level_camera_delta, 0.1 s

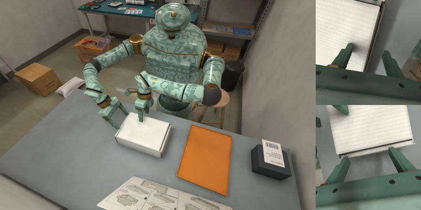R -210 651 464, 45 88 -17, -35 0 -94, 87. L -92 643 487, -9 97 -21, 34 23 91, 66. Base. Camera 1534, -2 75 66, 100 3 0

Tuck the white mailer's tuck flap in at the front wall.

R500507500500500502501 L501514500505500498499 B500500500
